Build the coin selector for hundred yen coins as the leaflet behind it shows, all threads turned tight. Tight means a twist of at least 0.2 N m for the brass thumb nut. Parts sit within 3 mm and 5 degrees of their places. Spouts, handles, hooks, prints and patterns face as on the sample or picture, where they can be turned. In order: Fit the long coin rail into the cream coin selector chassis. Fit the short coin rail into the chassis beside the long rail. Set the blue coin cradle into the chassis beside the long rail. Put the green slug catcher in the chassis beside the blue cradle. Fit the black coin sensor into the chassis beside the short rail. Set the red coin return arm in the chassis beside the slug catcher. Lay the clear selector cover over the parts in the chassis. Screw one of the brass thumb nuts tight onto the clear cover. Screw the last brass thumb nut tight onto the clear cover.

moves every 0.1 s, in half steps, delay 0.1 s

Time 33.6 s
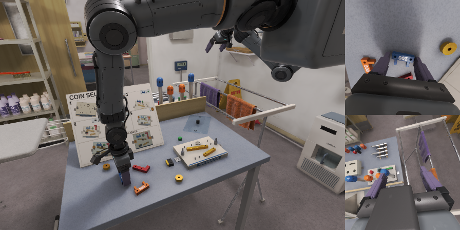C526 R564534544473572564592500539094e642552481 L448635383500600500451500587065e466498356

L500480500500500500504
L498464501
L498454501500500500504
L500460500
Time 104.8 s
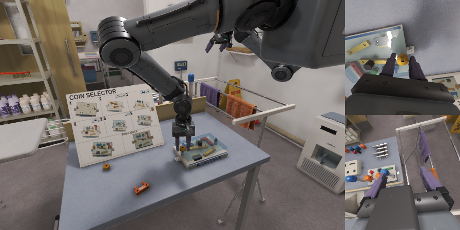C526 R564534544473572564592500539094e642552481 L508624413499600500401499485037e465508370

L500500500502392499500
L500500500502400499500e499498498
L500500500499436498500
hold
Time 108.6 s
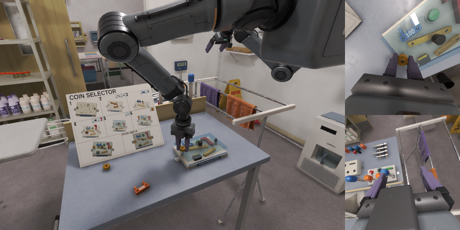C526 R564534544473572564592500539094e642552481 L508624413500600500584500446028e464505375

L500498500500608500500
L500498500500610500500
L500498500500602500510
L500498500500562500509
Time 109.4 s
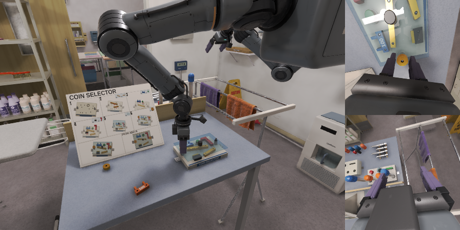C526 R564534544473572564592500539094e642552481 L508624413500600500500500400037e464504376

L500500500501494502500
L500500500501456502500
L501500502500414500500e500502500
L500500500499396498500
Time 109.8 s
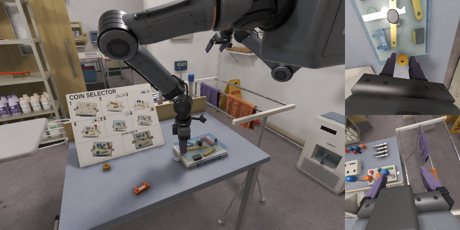C526 R564534544473572564592500539094e642552481 L508624413499600500514500401037e464504376

L500500500500394500500
L501502497500394500500
L502500499502394499500e502502495
L500500500500394500500
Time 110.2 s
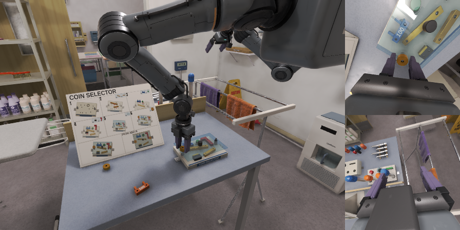C526 R564534544473572564592500539094e642552481 L508624413500600500580500441037e464505375

L498500501500394500500
L500500500500394500500
L500500500500394500500
L500500500500394500500e501502497
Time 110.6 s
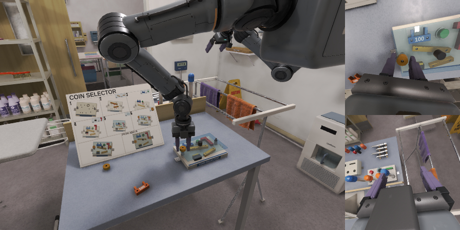C526 R564534544473572564592500539094e642552481 L508624413500600500596500527037e464506373

L500500500500394500500
L500500500500394500500
L499500498500394500500
L500500500500394500500e499500498
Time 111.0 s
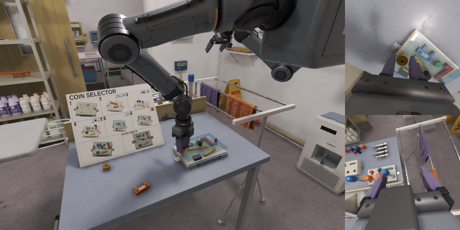C526 R564534544473572564592500539094e642552481 L508624413500600500547500588037e465507372

L500500500500394500500
L501500502500394500500
L500500500500394500500
L500500500500394500500
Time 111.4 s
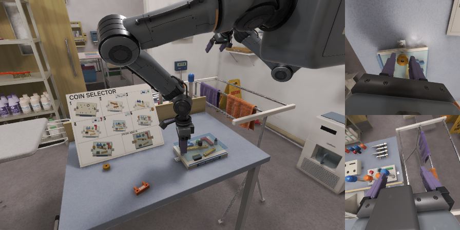C526 R564534544473572564592500539094e642552481 L508624413500600500479500598037e465507372

L500500500500394500500
L500500500500394500500e500500500
L500500500500394500500
L500500500500394500500
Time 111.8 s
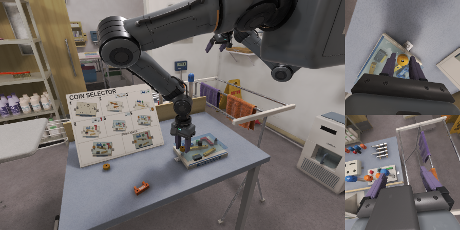C526 R564534544473572564592500539094e642552481 L508624413500600500410500544037e465508371

L500500500500394500500
L500500500500394500500
L500500500500402500500
L500500500500440500500
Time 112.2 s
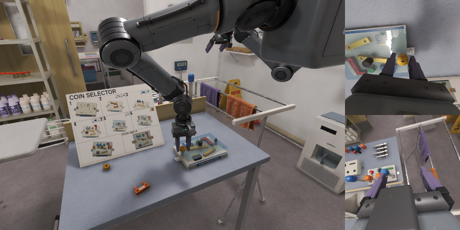C526 R564534544473572564592500539094e642552481 L508624413500600500403500475037e465509370

L500500500500478500500
hold
L500500500500500500463
hold
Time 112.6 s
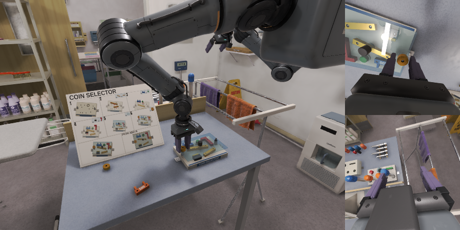C526 R564534544473572564592500539094e642552481 L508624413500600500414500450037e465509369

hold
hold
hold
hold
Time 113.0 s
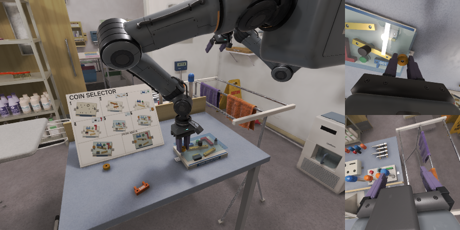C526 R564534544473572564592500539094e642552481 L508624413500600500414499450028e465509369

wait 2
L501500502500544500500e496494506
L501500502500586500500
L500500500500606500500
L500500500500610500500
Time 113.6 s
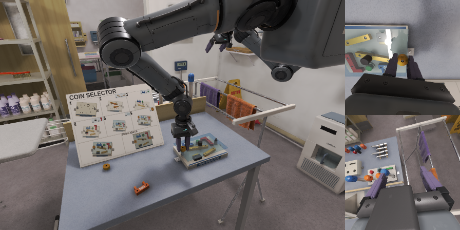C526 R564534544473572564592500539094e642552481 L508624413500600500400500495029e465508370

L502500499500612500500
L500500500498610501500e498498510
L500500500498610501500
L501500502501610502500
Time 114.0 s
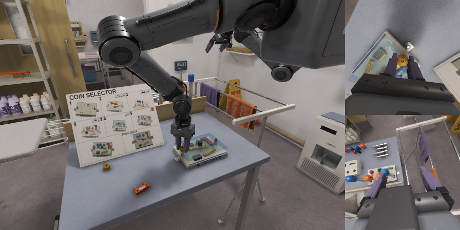C526 R564534544473572564592500539094e642552481 L508624413500600500419500559030e465508370

L500500500501610502500
L500498500500608500500e497492508
L500498500501610502500
L501498502501610502500
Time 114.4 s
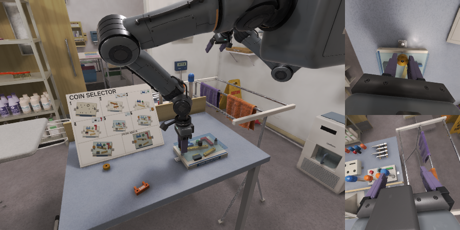C526 R564534544473572564592500539094e642552481 L508624413500600500484500599029e465507372

L500500500501610502500
L500500500500610500500
L500500500500608500500
L500500500500610500500e497494508
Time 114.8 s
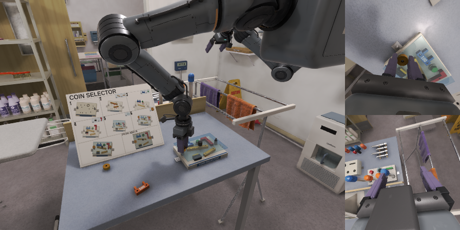C526 R564534544473572564592500539094e642552481 L508624413500600500565500576030e464507373

L502500499500612500500
L502500499500602500500
L502498499500566500500
L501498502500528500500
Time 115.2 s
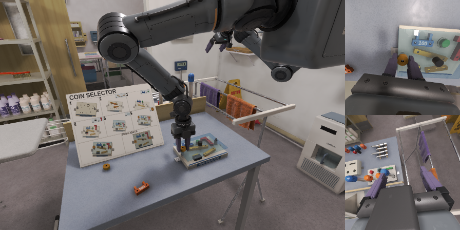C526 R564534544473572564592500539094e642552481 L508624413500600501597500524029e464506374

hold
hold
L501498502500506500511
hold
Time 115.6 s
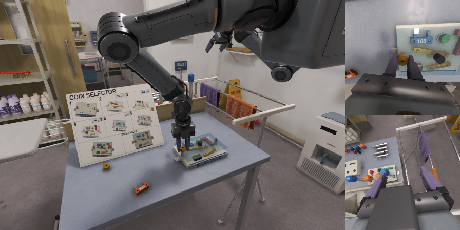C526 R564534544473572564592500539094e642552481 L508624413500600500598500519028e464506374

L501498502500504500500
hold
hold
hold
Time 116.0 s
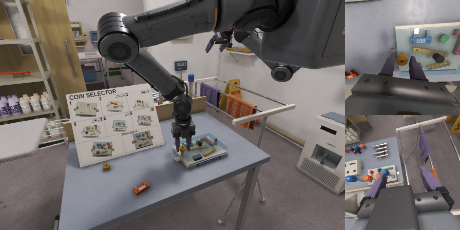C526 R564534544473572564592500539094e642552481 L508624413500600500598500518039e464506374

L500498500500492500500
L500490500500478500500
L499480498500460500500
L497470499500440500500
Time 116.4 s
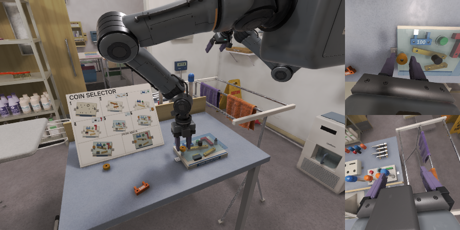C526 R564534544473572564592500539094e642552481 L508622413500600500596500529039e464505373

L496464500500428500500
L488464499500426500500
L472470495500430500500
L450480492500436500500
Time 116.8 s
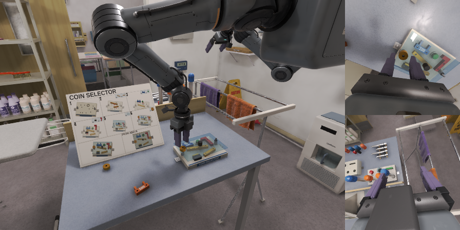C526 R564534544473572564592500539094e642552481 L505614412500600501563500578039e464501366

L429488489500442500503
L409494484500448500500
L397498481500452500505
L392500481500454500500
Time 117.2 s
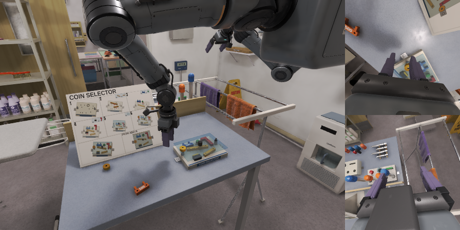C526 R564534544473572564592500539094e642552481 L489612410500600500531500595039e465496358

L395500482500454500507
L395500482500454500500
L393500483500454500500
L393500483500454500500
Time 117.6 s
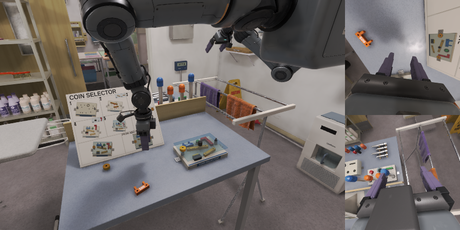C526 R564534544473572564592500539094e642552481 L466612405500600500496500600046e467491352

L395500482500454500504
L395500482500454500500
L395506482499456503500
L398516483498456501500
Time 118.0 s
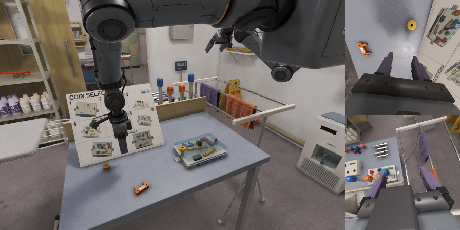C526 R564534544473572564592500539094e642552481 L439613401500600500457500590050e466492353

L414532485500462500500
L438548489501472502500e488526550
L464552494501484502503
L483538501501494502500
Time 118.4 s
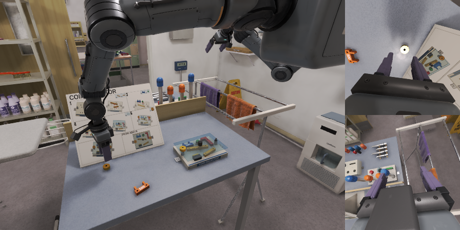C526 R564534544473572564592500539094e642552481 L426621398500600500439500579050e465497361

L497524497
hold
L500500500
hold
hold
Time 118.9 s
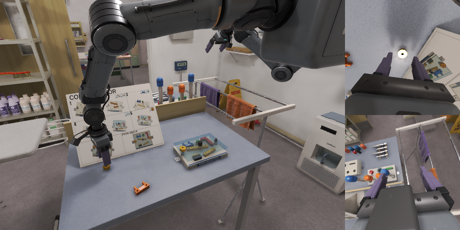C526 R564534544473572564592500539094e642552481 L425625398500600500438500579053e464500365

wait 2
L500510500
L500522500
L500536500
L500544500500500500484
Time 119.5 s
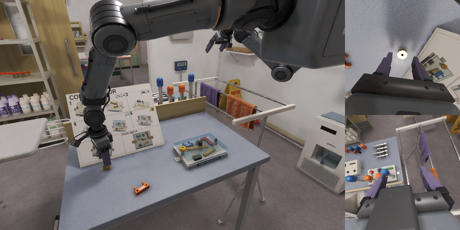C526 R564534544473572564592500539094e642552481 L425627398500600500438499579053e464501367

L500538500
L500524500
L500510500
hold
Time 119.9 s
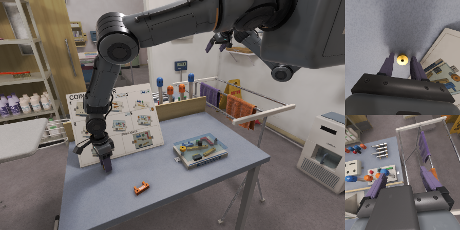C526 R564534544473572564592500539094e642552481 L425635398500600500438500579037e464506371

hold
L500500500500500500463
hold
hold
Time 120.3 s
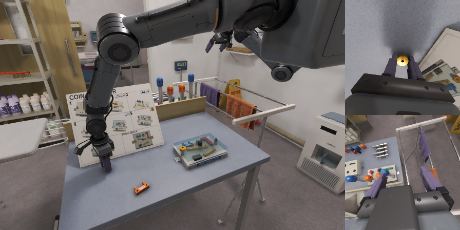C526 R564534544473572564592500539094e642552481 L425635398500600500438499579028e464506371

hold
hold
L500490500
L501474502
L503448501
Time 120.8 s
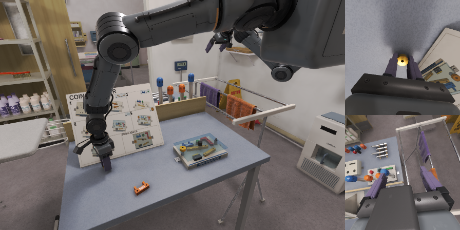C526 R564534544473572564592500539094e642552481 L425634398500600500438500579028e464506371

L512428503500498500500
L536422507500494500500
L562428515499490498500
L585454523499486498500
